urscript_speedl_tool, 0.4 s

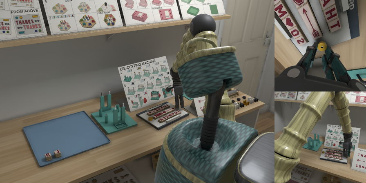R 304 860 1539, 17 99 -1, 2 1 100, 25. Camera 914, 1 45 89, 100 -3 0

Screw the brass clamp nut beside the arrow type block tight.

speedl(in_tool([0.004, 0.018, 0.000, -0.19, 0.00, -1.05]), a=5)
rq_move(164)
